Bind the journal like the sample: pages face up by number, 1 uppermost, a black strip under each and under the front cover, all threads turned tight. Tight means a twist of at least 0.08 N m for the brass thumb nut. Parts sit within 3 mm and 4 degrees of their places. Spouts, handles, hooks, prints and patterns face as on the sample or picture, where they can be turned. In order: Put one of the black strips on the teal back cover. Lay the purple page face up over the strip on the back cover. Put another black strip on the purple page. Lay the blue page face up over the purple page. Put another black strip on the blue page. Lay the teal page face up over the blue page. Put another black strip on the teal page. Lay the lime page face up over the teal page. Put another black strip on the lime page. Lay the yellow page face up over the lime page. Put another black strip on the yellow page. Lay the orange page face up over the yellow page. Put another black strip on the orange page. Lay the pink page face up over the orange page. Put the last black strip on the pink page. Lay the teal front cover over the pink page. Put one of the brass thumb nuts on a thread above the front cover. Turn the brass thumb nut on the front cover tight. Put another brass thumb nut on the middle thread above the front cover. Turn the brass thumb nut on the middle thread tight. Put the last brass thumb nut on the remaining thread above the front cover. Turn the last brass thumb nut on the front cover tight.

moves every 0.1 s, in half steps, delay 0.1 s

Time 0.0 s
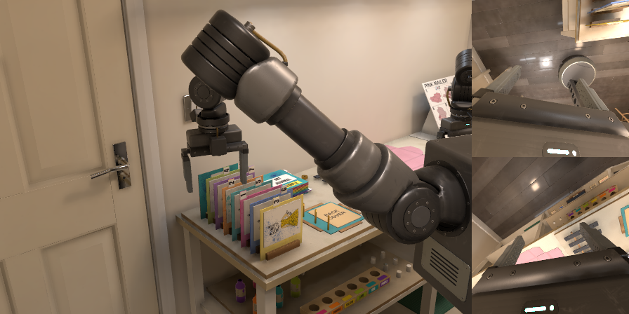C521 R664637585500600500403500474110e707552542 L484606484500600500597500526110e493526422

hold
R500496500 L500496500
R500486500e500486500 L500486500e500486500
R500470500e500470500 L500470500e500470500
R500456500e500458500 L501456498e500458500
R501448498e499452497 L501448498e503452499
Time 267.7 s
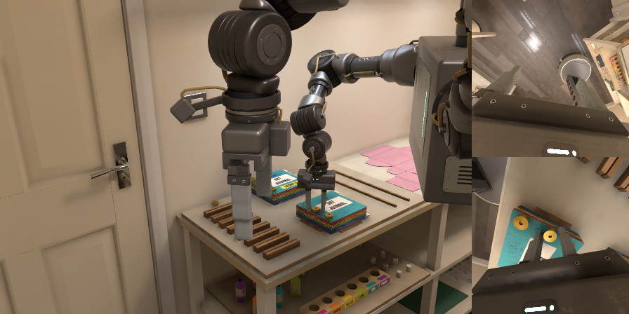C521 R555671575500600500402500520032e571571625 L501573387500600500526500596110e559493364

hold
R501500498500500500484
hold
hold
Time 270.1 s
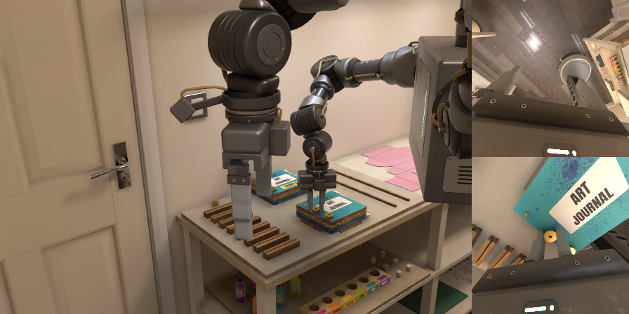C521 R555671575500600500600500493022e573575626 L501573387500600500526500596110e559493364

R500500500500614500500
R500500500500614500500
R498500499500616500500e502504501
R498500499499610502500
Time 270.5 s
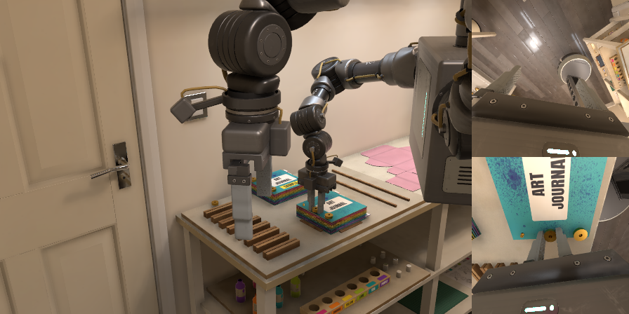C521 R555671575500600500563500423022e574577626 L501573387500600500526500596110e559493364

R498500499499590502500
R500500500500568500500
R500500500500540500500
R501500498500518500500
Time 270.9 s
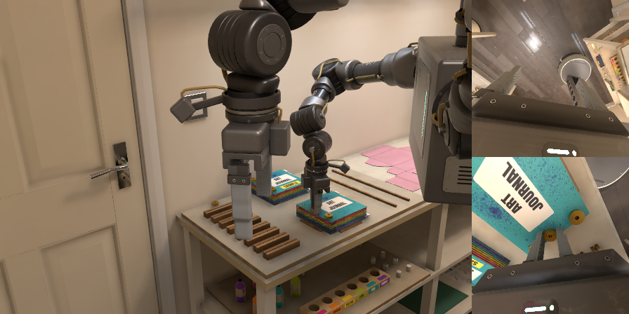C521 R555671575500600500512500401024e575578626 L501573387500600500526500596110e559493364

hold
hold
R501500498498500499513
hold
hold
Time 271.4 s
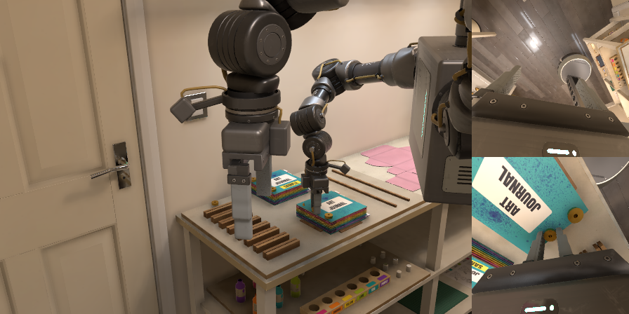C521 R555671575500600500508500400024e575578626 L501573387500600500526500596110e559493364

R501500498500502500500
hold
R502492501
R501482503499500502500
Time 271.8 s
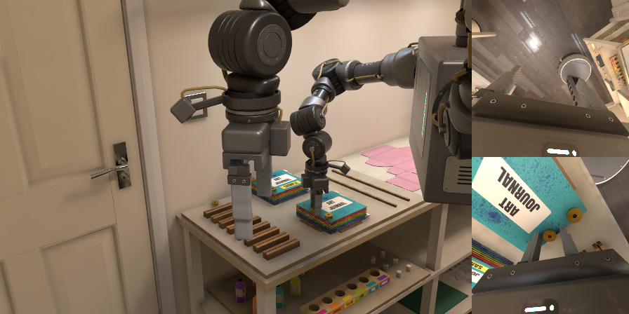C521 R555671574500600500508500400037e575578626 L501573387500600500526500596110e559493364

R492474504499502509500
R484474509500504517500
R474480514500504529500
R464488517498506535500
